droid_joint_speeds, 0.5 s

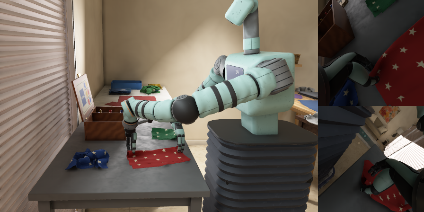R joints 28 38 -44 122 82 -79 -6, 322 -42 24, 0 7 -100, 0 100 7, 40, tips 13 13 104, 18 66 105, 3 65 106. L joints 76 21 -69 64 98 -79 3, 535 0 29, -10 35 -93, -24 90 36, 24, tips 13 -23 103, 18 -57 105, 3 -61 105. Torso joints 217. Base. Camera 520 1014 478, -9 -97 -24, -100 8 3

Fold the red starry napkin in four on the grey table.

[-0.01, 0.00, 0.00, 0.00, 0.00, 0.01, -0.01, 0.50, 0.000, 0.000, 0.000, 0.000, 0.000, 0.000, 0.000, 0.000, 0.000, 0.16, -0.27, -0.14, -0.43, 0.14, -0.34, 0.34, 0.59, -0.001, 0.011, 0.002, 0.000, -0.008, 0.001, 0.000, -0.003, 0.001, 0.000, 0.000, 0.000, 0.000]
